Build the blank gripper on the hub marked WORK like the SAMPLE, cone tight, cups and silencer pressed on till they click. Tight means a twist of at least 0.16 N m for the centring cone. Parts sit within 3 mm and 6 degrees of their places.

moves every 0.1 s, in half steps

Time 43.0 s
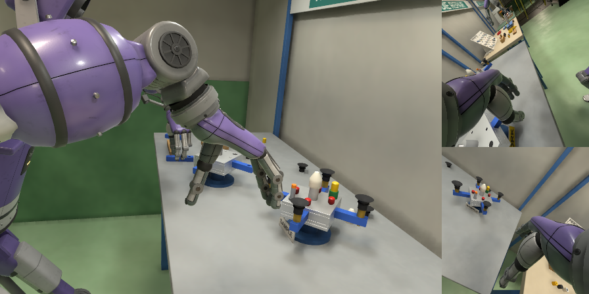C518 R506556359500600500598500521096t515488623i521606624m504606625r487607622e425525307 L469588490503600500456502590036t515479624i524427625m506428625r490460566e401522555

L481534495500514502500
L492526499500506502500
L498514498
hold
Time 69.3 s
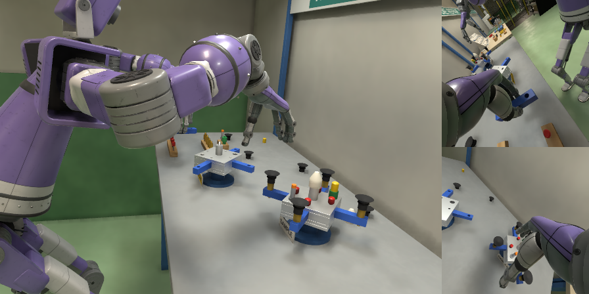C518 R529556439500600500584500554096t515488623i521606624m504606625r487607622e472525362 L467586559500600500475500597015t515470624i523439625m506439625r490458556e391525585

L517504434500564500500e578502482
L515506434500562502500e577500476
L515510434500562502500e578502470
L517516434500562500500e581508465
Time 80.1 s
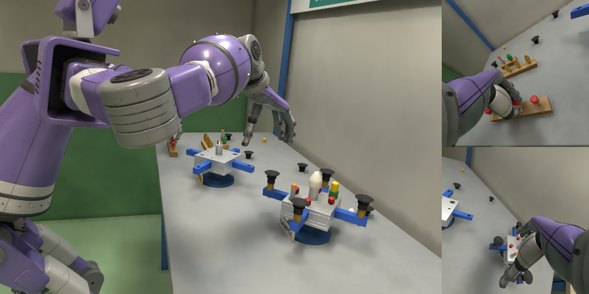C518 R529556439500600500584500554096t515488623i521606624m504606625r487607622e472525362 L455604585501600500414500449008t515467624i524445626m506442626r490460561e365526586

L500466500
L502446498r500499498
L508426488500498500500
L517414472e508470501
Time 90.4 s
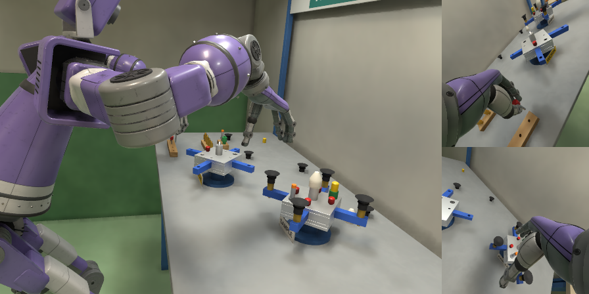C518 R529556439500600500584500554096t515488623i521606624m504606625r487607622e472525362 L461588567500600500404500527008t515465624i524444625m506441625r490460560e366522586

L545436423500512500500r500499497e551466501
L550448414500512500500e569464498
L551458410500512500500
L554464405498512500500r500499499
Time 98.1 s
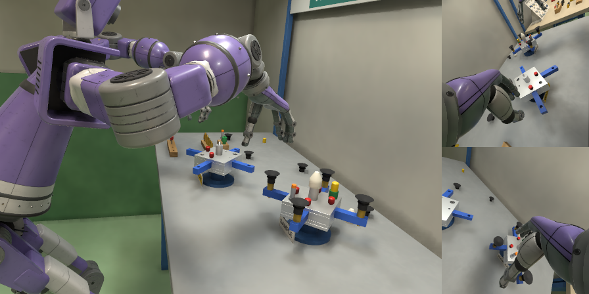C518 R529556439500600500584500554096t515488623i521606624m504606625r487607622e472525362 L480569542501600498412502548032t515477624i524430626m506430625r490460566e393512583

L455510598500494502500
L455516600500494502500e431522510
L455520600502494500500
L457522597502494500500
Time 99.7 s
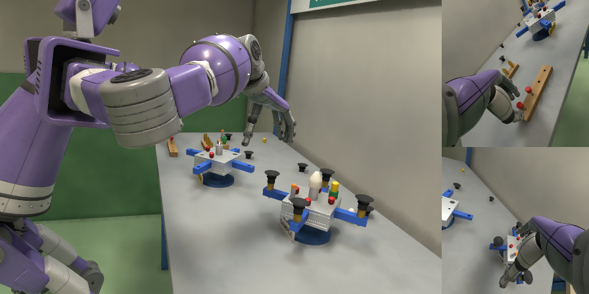C518 R529556439500600500584500554096t515488623i521606624m504606625r487607622e472525362 L450602607500600500407501537032t515477624i524430626m506430625r490460566e367530586

L500528500
L500516500
hold
hold
hold
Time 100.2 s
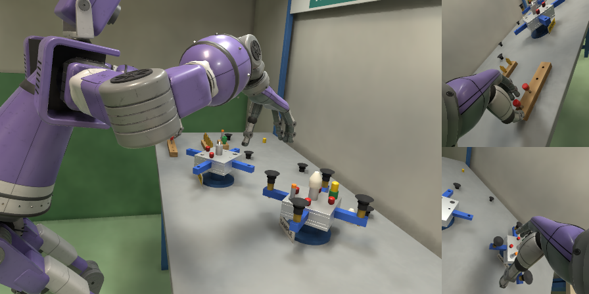C518 R529556439500600500584500554096t515488623i521606624m504606625r487607622e472525362 L450605607501600500407500537032t515477624i524430626m506430625r490460566e368532586

Lt500498500i500504500m500504500
Lt500496500i500505500m500505500
Li500506500m500505500
Lt500497500i500506500m500505500
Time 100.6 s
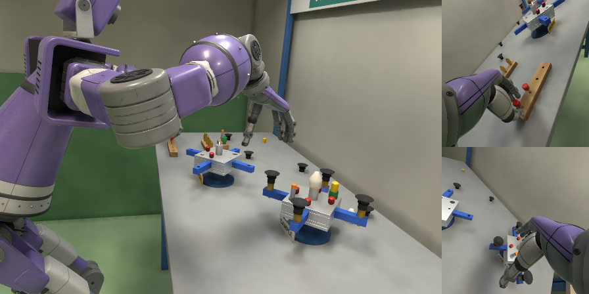C518 R529556439500600500584500554096t515488623i521606624m504606625r487607622e472525362 L450605607500600500407500537024t515474624i524435626m506435625r490460566e368532586

Lt500497500i500506500m500505500
Lt500497500i500506500m500505500
Lt500497500i500506500m500505500
Lt500496500i500506500m500505500
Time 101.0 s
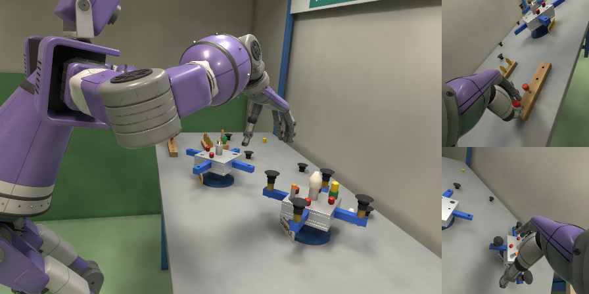C518 R529556439500600500584500554096t515488623i521606624m504606625r487607622e472525362 L450605607500600500407500537013t516470624i524443626m506442625r490460566e368532586

Li500506499m500505500
Lt499501500i500506499m500505500
Lt500497499i499502499m500501499
Lt501491498i499502499m500502498r500500498
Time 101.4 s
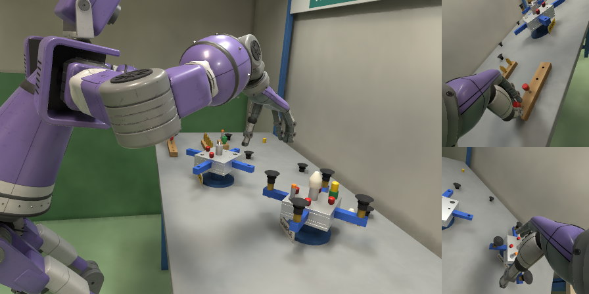C518 R529556439500600500584500554096t515488623i521606624m504606625r487607622e472525362 L450605607501600500407500537010t515471624i524447625m507444625r490460566e368532586

Lt501485496i499503498m499503497r500500497
Lt501488497i499505498r500500497
Lt501489497i498507498m500506498r500500497
Lm500506498r500500497
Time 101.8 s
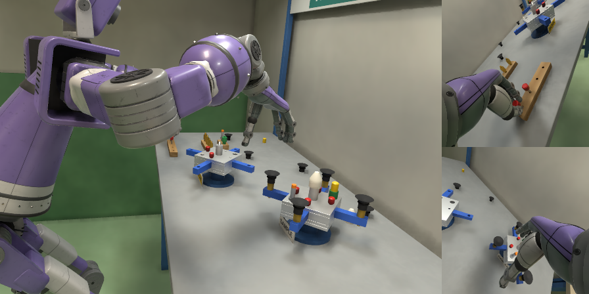C518 R529556439500600500584500554096t515488623i521606624m504606625r487607622e472525362 L450605607500600500407500537008t515468624i524446626m506444625r490460562e368532586

L500496500r500500497
L500488500
L500472500r500499497
L502450498
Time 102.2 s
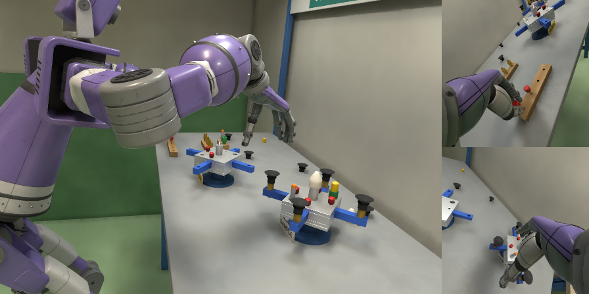C518 R529556439500600500584500554096t515488623i521606624m504606625r487607622e472525362 L450601607500600500407500537008t515468624i524446626m506444625r490459558e367531586

L508430490
L519420472r500499498
L533418456e504468501
L546424439e514466501
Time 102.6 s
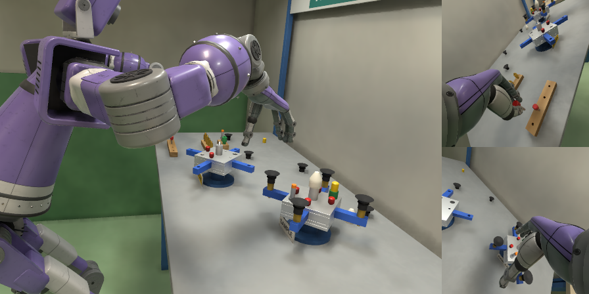C518 R529556439500600500584500554096t515488623i521606624m504606625r487607622e472525362 L455584600501600500407500537008t515468624i524446626m506444625r490458556e366526586

L554438425500502500500
L557452419
L562458414498502500500
L564466415498502500500e553474503
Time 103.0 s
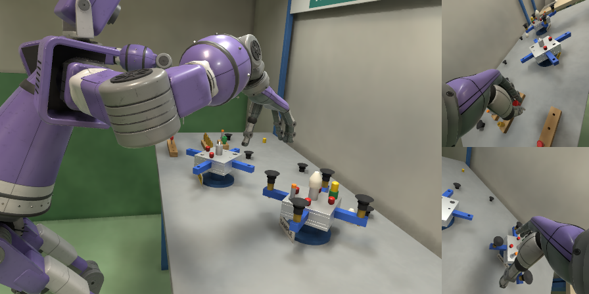C518 R529556439500600500584500554096t515488623i521606624m504606625r487607622e472525362 L468574582500600500408500538008t515468624i524446626m506444625r490458556e372521586

L566474413e560472497
L565478409500502500500e564472495
L563484409e570478492
L565488409500502498500e573478487
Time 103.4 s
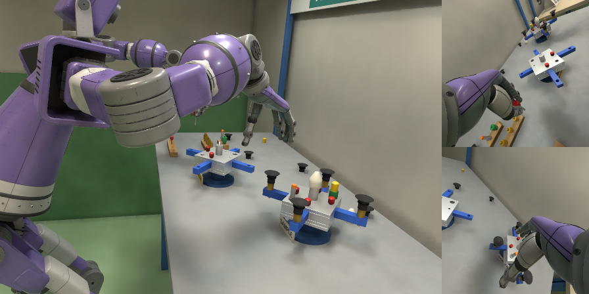C518 R529556439500600500584500554096t515488623i521606624m504606625r487607622e472525362 L482569563500600500408500539008t515468624i524446626m506444625r490458556e386515585

L567492407500504498500e576478482
L565494409e581476475
L567498409e582480471
L565506409500502500500e587486464
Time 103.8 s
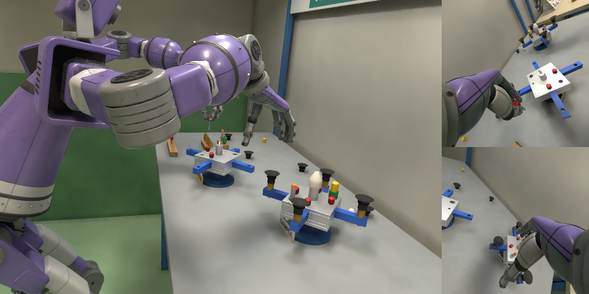C518 R529556439500600500584500554096t515488623i521606624m504606625r487607622e472525362 L496569544500600500409500541008t515468624i524446626m506444625r490458556e403510580

L565510411e586488458
L560518416e578496458
L554522425e570506459
L539530446500502498500e551510468
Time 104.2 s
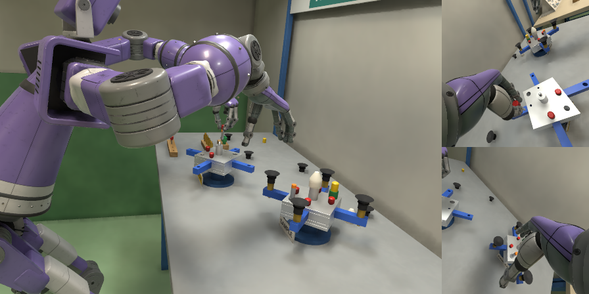C518 R529556439500600500584500554096t515488623i521606624m504606625r487607622e472525362 L507572528499600500409499542008t515468624i524446626m506444625r490458556e420509571

L523534469e533512480
L510530486
L503526495
hold
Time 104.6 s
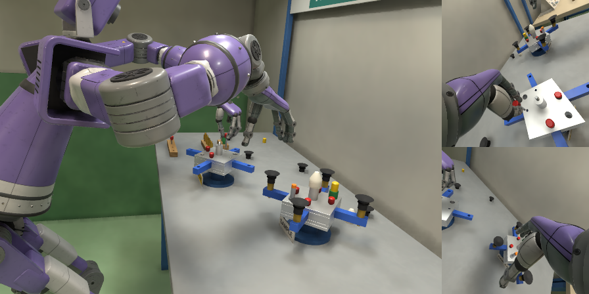C518 R529556439500600500584500554096t515488623i521606624m504606625r487607622e472525362 L510579524500600500409500542008t515468624i524446626m506444625r490458556e425512568

hold
hold
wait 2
L500500498
L500502498
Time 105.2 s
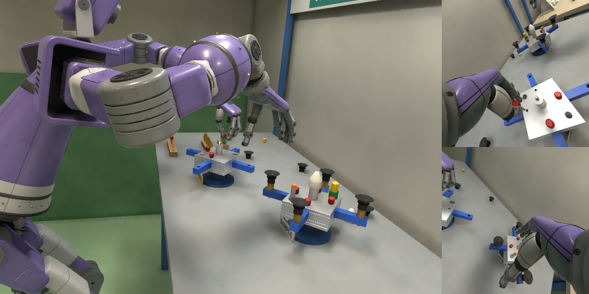C518 R529556439500600500584500554096t515488623i521606624m504606625r487607622e472525362 L510579524500600500409500542008t515468624i524446626m506444625r490458556e425512568

L500506498
L500510498
L500512500
L500512500
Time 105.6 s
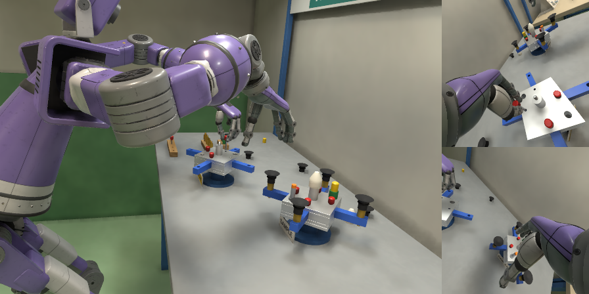C518 R529556439500600500584500554096t515488623i521606624m504606625r487607622e472525362 L510581524500600500409500542008t515468624i524446626m506444625r490458556e425513568

L500510500
L500510500
L500510500
L500512500
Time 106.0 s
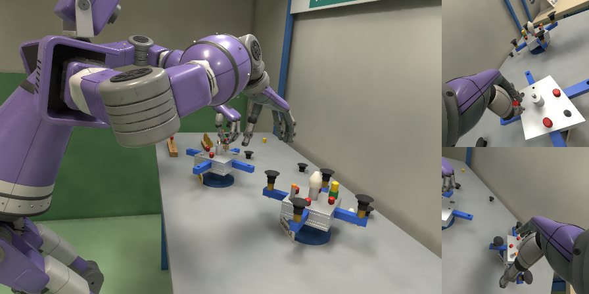C518 R529556439500600500584500554096t515488623i521606624m504606625r487607622e472525362 L510583523500600500409500542008t515468624i524446626m506444625r490458556e425514568

L500510500
L500510500
L500510500
L500512500
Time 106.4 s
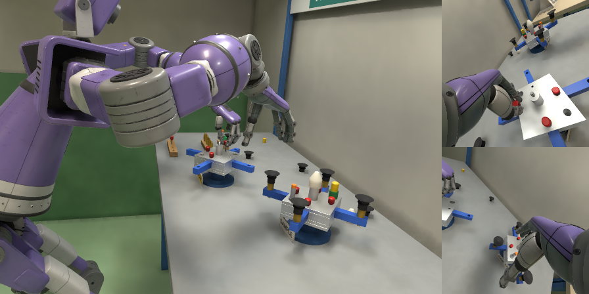C518 R529556439500600500584500554096t515488623i521606624m504606625r487607622e472525362 L510585523500600500409500542008t515468624i524446626m506444625r490458556e426515568

L500512500
L500512500
L500510500
L500510500
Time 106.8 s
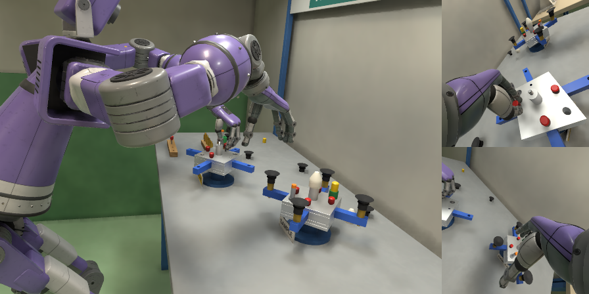C518 R529556439500600500584500554096t515488623i521606624m504606625r487607622e472525362 L510588523500600500409500542008t515468624i524446626m506444625r490458556e426517568

L500510500e502496498
L500510500
L500510500
L498510500
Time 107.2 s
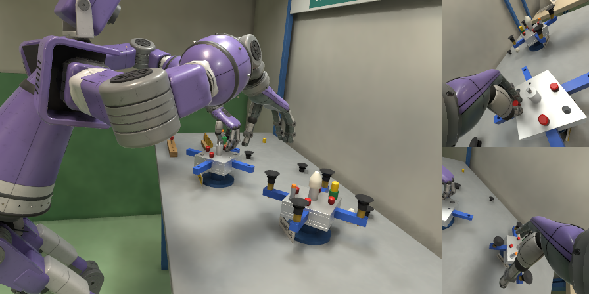C518 R529556439500600500584500554096t515488623i521606624m504606625r487607622e472525362 L510590523500600500409500542008t515468624i524447626m506444625r490458556e427517568

hold
hold
L500504500t500493498i499504498m500503498r500499500
Lt500498500i500501500m500501500r500499500
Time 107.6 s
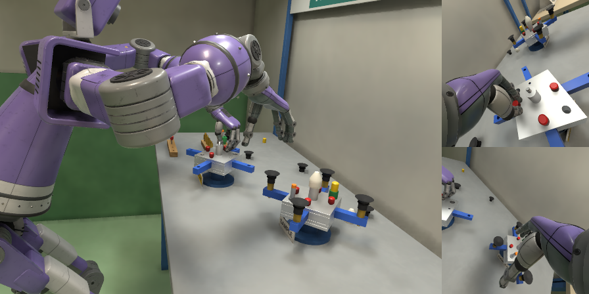C518 R529556439500600500584500554096t515488623i521606624m504606625r487607622e472525362 L510590523501600500409501542008t515468624i524447626m506444625r490457556e427517568

Lt500501500i500499500m500499500r500501500
Lt500501500i500498500m500499500r500501500
Lt500502500i500497500m500498500
Lt500502500i500496500m500497500
